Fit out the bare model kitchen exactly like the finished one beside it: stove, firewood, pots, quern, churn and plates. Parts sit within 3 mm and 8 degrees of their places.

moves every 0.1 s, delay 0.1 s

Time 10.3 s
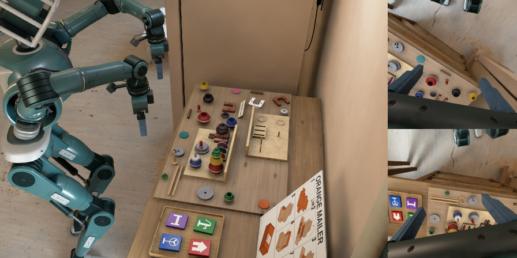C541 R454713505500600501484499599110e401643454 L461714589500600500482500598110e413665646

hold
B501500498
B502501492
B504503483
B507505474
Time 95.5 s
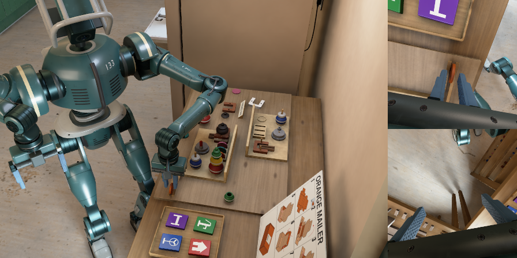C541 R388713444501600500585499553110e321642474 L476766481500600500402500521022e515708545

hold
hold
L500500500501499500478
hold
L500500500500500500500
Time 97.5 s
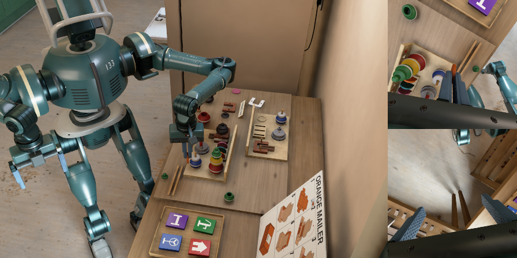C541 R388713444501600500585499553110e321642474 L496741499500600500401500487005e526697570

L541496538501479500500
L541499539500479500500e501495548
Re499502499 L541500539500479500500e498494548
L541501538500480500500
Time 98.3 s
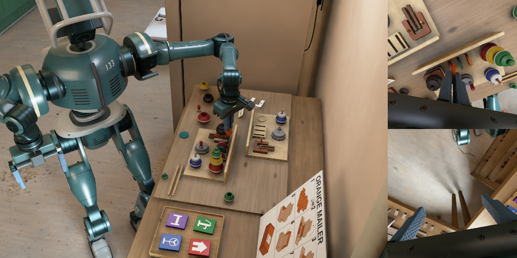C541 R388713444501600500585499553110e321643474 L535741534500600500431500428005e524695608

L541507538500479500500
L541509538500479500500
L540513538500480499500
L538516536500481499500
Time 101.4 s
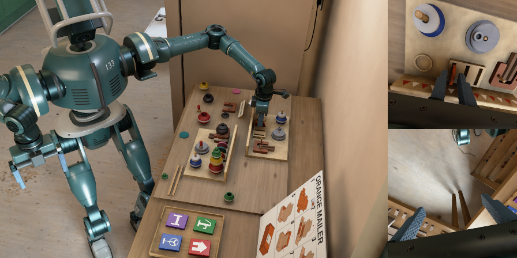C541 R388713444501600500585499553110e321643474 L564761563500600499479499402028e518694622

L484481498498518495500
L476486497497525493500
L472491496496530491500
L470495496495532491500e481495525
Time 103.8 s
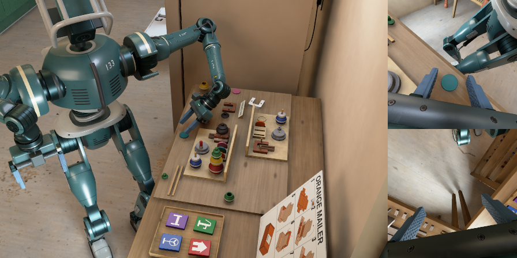C541 R388713444501600500585499553110e321643474 L484765557429567477468500595056e509695635

L500504500
hold
hold
L501504499500500501500
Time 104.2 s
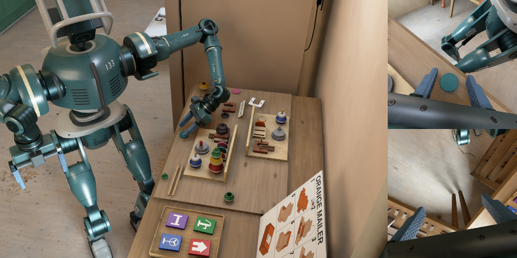C541 R388713444501600500585499553110e321643474 L484767557429567477469500595056e509695634

L502508499
L502510499
L501509500
L500505500501500500500
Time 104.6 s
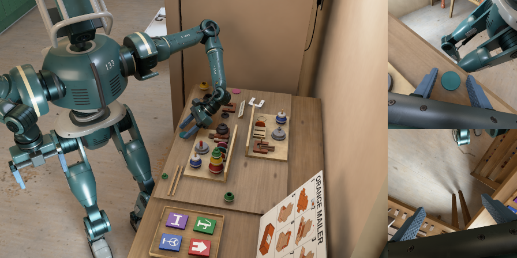C541 R388713444501600500585499553110e321643474 L484770556429566477469500595056e511695632

hold
hold
hold
L500500500500500500480
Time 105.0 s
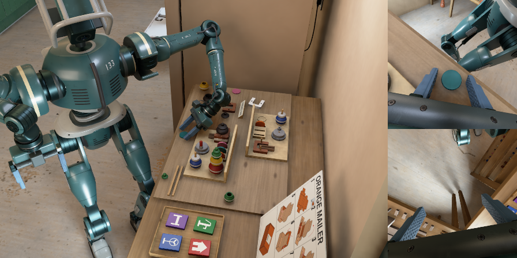C541 R388713444501600500585499553110e321643474 L484771556429567478469499595056e512695632

hold
hold
hold
L500500500500500500495
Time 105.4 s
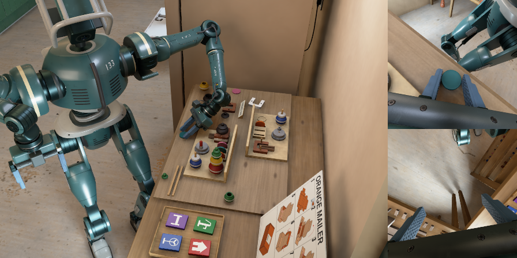C541 R388713444501600500585499553110e321643474 L484771556429567478469499595038e512695632

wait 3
L500491499500501499500
L500483496501502496500
L498484485504505487500
L496489474507508477500
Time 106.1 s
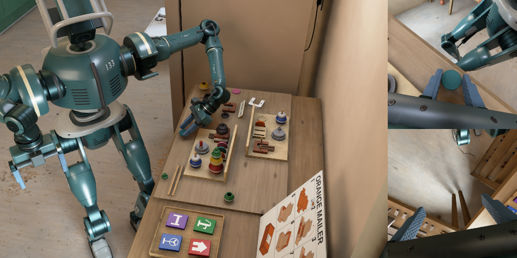C541 R388713445501600500585499553110e321643474 L484765552438577484475499597038e512695631

L496494466507510470500
L497498464506510467500
L498500463505510467500e531497428
L498501462503510467500e526493417
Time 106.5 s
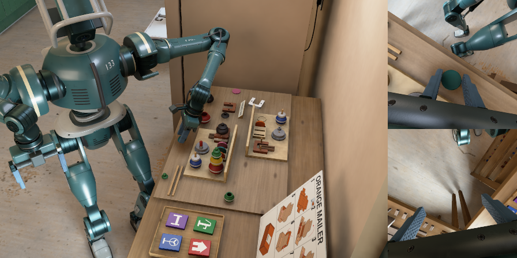C541 R388713444501600500585499553110e321643474 L482764538474597498489499599038e524695607

L498501462502510467500e516493409
L499500462501510467500e503495406
L498499460499510467500e490493404
L497500460498510468500
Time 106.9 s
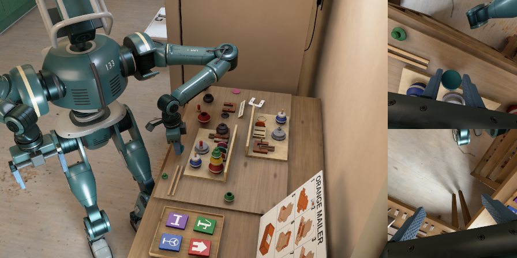C541 R388713444501600500585499553110e321643474 L481764521524597499504500600038e526692566

L496500460496511469500
L495500464496510471500
L496502473497507478500e468497449
L497504482498505486500e475491466
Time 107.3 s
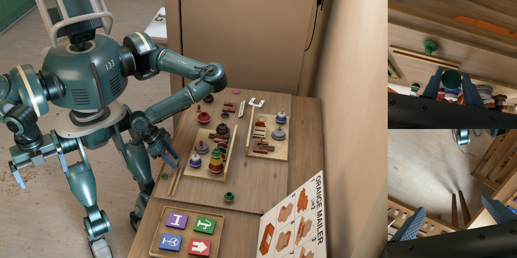C541 R388713444501600500585499553110e321643474 L480764506561578489518500598038e511692536

L499503491498503494500e486494484
L499502498499501498500
hold
L500500501
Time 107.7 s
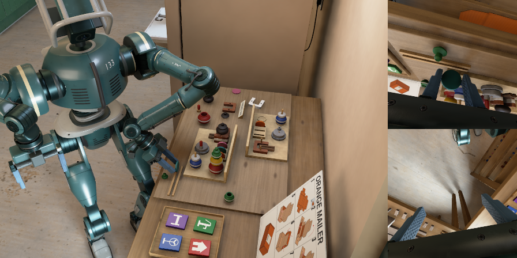C541 R388713444501600500585499553110e321643474 L479765504566574486521501598038e507690531

hold
L502504502501499500500
L503509503
L502511503501499500500
L501509503
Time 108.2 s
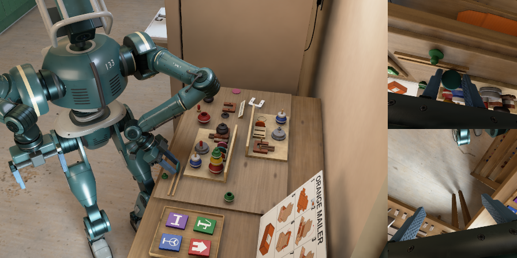C541 R388713444501600500585499553110e321643474 L480768505566574488519499598038e507692531

hold
hold
hold
L500500500500500500518
hold
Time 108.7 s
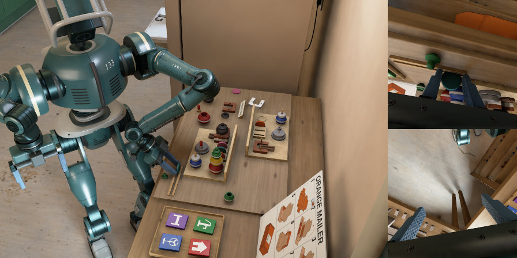C541 R388713444501600500585499553110e321643474 L480769505566574488519499598038e507693532

hold
hold
hold
hold
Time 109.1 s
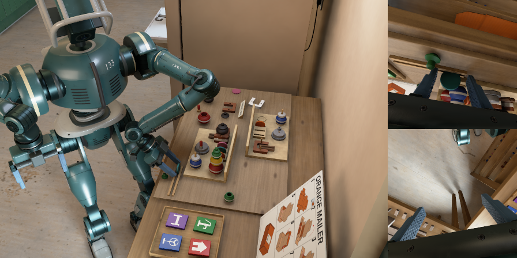C541 R388713444501600500585499553110e321643474 L480769505566574488519499598056e507693532

hold
hold
L500492500
L500483500
L500477500
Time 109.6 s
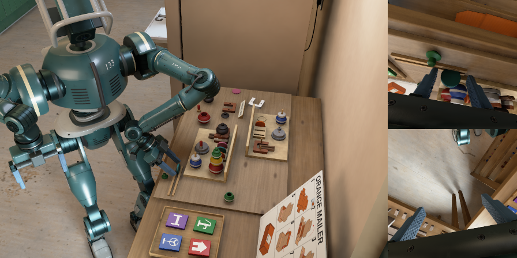C541 R388713444501600500585499553110e321643474 L480765505566574488519499598056e507690532

L500476500500498501500e502477504
L501481502501489505500e500476504
L501489503501480509500e505487508
L502495503500475512500
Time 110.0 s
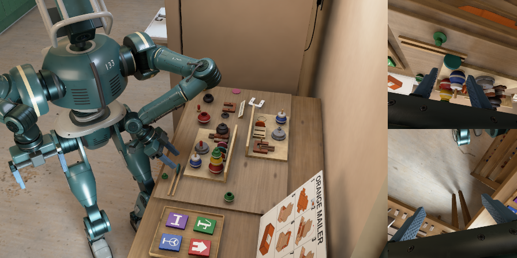C541 R388713444501600500585499553110e321643474 L480758506562579498504500600056e509683535

L502498503499472514500
L500499503497471514500
L500500502496471513500
L500500501494471512500
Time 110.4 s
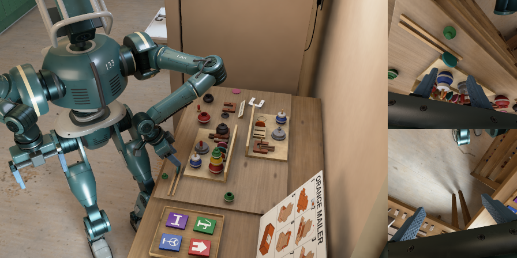C541 R388713444501600500585499553110e321643474 L481757507540590517461499592056e515685542

L500500500493472511500
L500500499492472511500
L500500498490471510500
L501501498489471509500
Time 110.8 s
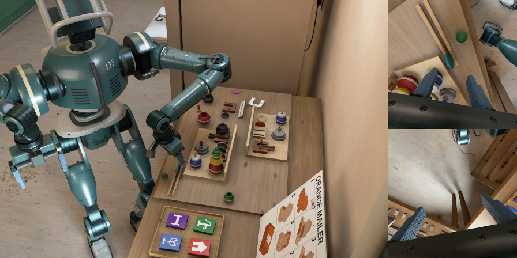C541 R388713444501600500585499553110e321643474 L481757507516597518426500567056e520688552

L501502498489472508500
L501502497489473506500
L502503497489476504500
L502505497492482503500
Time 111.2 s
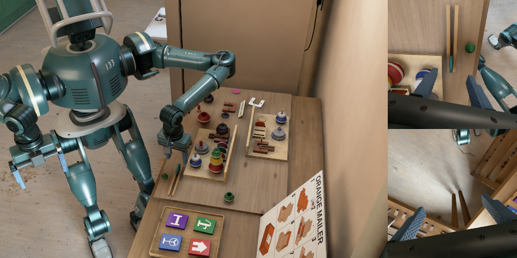C541 R388713444501600500585499553110e321643474 L481758505502600505405500532056e525691562

L501506498495489502500
L501504499497494500500
L500501500
hold
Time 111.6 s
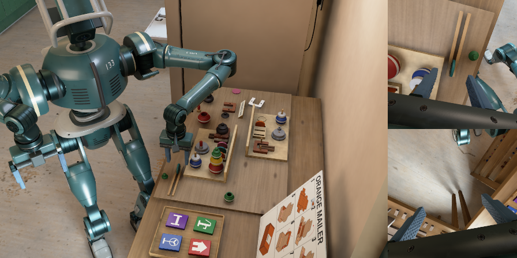C541 R388713444501600500585499553110e321643474 L482760505500600500402500521056e525693565

hold
L500506499501500500466
L500513499
L500516499
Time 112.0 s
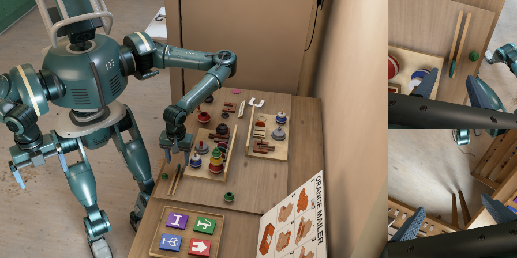C541 R388713444501600500585499553110e321643474 L482763505500600501402500521042e525694564

L500514500
L500508500
hold
hold
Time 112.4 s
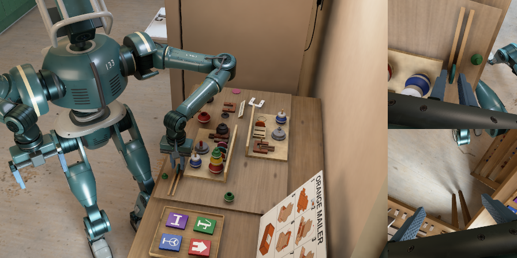C541 R388713444501600500585499553110e321643474 L482766505500600501402500521022e525696564

L500500500500500500478
hold
hold
hold
hold
